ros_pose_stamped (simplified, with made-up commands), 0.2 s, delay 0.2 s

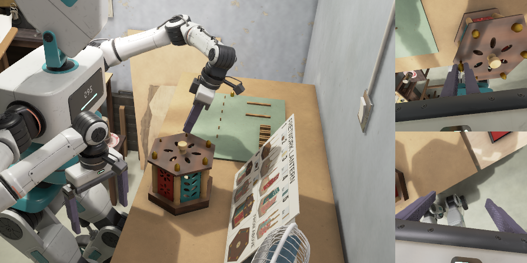R 319 -299 147, 0 0 -100, -50 -87 0, 128. L 432 83 195, -34 -4 -94, 14 -99 -1, 15. Base. Camera 735 -1008 948, -20 80 -56, 96 27 4
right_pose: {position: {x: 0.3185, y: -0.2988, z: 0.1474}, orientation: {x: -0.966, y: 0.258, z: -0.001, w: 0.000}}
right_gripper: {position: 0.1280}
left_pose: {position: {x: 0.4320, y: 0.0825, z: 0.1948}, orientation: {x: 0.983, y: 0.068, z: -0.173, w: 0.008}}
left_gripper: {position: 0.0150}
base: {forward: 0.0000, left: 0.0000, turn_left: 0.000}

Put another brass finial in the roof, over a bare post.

right_pose: {position: {x: 0.3186, y: -0.2989, z: 0.1475}, orientation: {x: -0.966, y: 0.258, z: -0.001, w: 0.001}}
left_pose: {position: {x: 0.4323, y: 0.0823, z: 0.1922}, orientation: {x: 0.983, y: 0.068, z: -0.172, w: 0.009}}
left_gripper: {position: 0.0000}
